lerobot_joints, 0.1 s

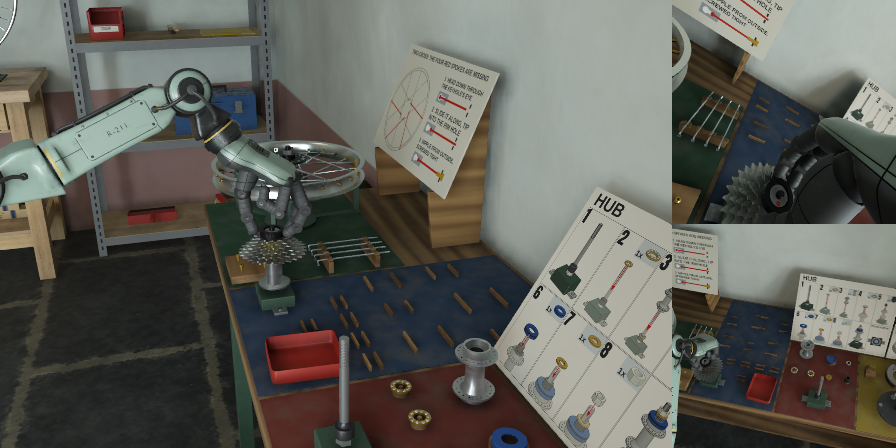R joints -20 -13 124 -18 -80 29, 464 88 146, -1 -1 -100, 98 -19 -1, 42, tips 20 24 149, 31 86 150, 7 86 149, -14 52 67. Torso joints 801. Base. Camera 402 -979 586, 15 91 -38, 99 -16 -1
{"j1.pos": -19.8, "j2.pos": -12.7, "j3.pos": 124.0, "j4.pos": -18.4, "j5.pos": -79.7, "j6.pos": 28.8, "grip.pos": 37, "thumb_x.pos": 19.5, "thumb_y.pos": 24.5, "thumb_z.pos": 148.7, "index_x.pos": 31.5, "index_y.pos": 86.1, "index_z.pos": 149.8, "middle_x.pos": 7.3, "middle_y.pos": 85.6, "middle_z.pos": 149.3, "ring_x.pos": -13.6, "ring_y.pos": 51.9, "ring_z.pos": 67.1, "t1.pos": 800.8, "forward.pos": 0.0, "left.pos": 0.0, "turn_left.pos": 0.0}

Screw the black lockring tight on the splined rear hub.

{"j1.pos": -13.4, "j2.pos": -13.7, "j3.pos": 124.8, "j4.pos": -6.5, "j5.pos": -75.2, "j6.pos": 10.1, "grip.pos": 36, "thumb_x.pos": 19.5, "thumb_y.pos": 25.2, "thumb_z.pos": 148.7, "index_x.pos": 31.4, "index_y.pos": 84.8, "index_z.pos": 149.8, "middle_x.pos": 7.4, "middle_y.pos": 86.4, "middle_z.pos": 149.9, "ring_x.pos": -13.6, "ring_y.pos": 50.9, "ring_z.pos": 69.1, "t1.pos": 800.8, "forward.pos": -0.1, "left.pos": 0.0, "turn_left.pos": 0.0}
